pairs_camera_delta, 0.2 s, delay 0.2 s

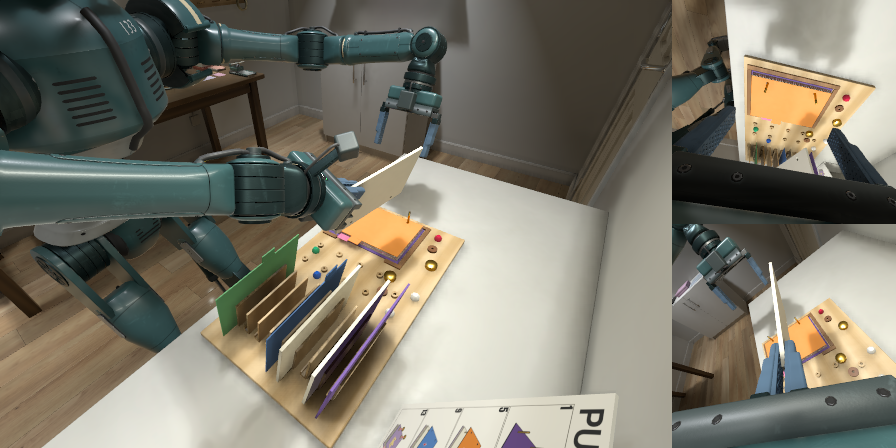R 28 -54 509, 55 -9 83, 63 69 -35, 4. L 152 -185 743, -21 91 36, 79 37 -48, 110. Base. Camera 522, -2 -77 -63

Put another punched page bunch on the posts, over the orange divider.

R: position x=-3 y=-5 z=+20 rotation rx=+5.7 ry=+6.5 rz=+6.1 grip=-4 | L: position x=+0 y=-1 z=+0 | base forward=+0 left=+0 turn_left=+0.0
